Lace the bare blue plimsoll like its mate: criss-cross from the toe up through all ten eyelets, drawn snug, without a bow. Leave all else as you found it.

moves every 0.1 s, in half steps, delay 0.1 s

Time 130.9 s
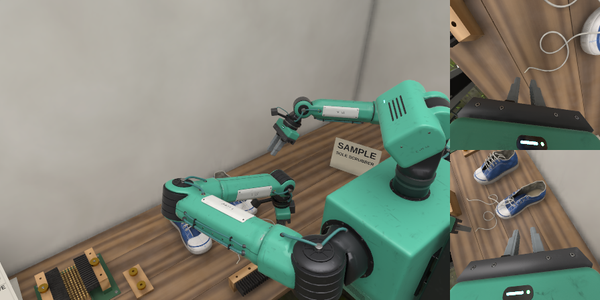C536 R546717540447583484471500596027e665673535 L550752474508600500504500600022e472667426

R560498436500534498500 L481488486500536500500e492478491
R562498436499534496500 L483488485500536500500e494480493
R561498438499534496503 L481488486500536500500
R551498449500528498500 L480488484500536500500
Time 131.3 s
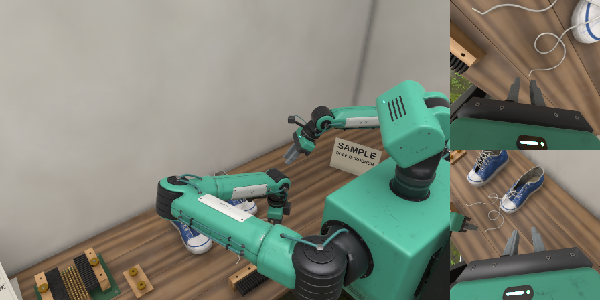C536 R560717526446584499498500600030e681670531 L546749472507600498531500595022e469663423

R535498460500520498500 L482488483500534500500
R518500478500512498500 L481488486500534500500
L481488488500536500500
R500498498 L481490486500536500500
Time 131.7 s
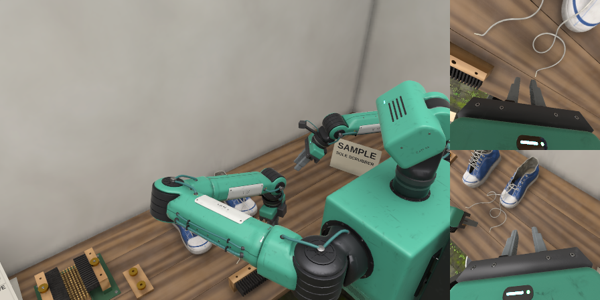C536 R567717520447585506511500599030e688670529 L541747469507600496555500583022e467660420

L481490486500536500500
L481490486500536500500
L483492485500536500503
L483492485500534500500e494484489
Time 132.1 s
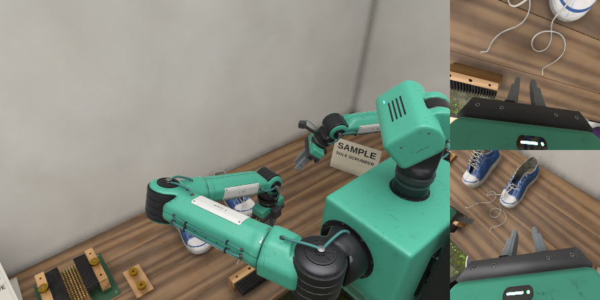C536 R567717520447585506511500599030e688670529 L537745466505600494576499565023e464658416

L481494486500534500500
L481496486500534500500
L480496484500536500505
L480496484500536500500
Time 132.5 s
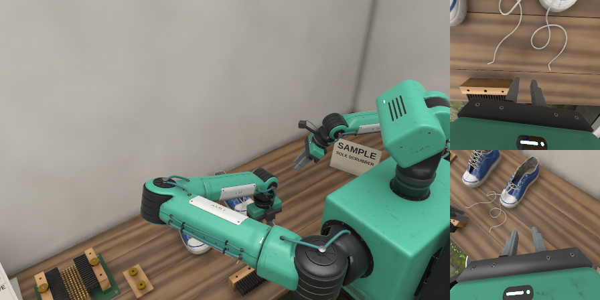C536 R566717520447585506511500599030e688670529 L533744463504600493591499542030e463656414

L481498486500536500503
L481498488500536500500
L481498486500534500500
L481498486500534502500
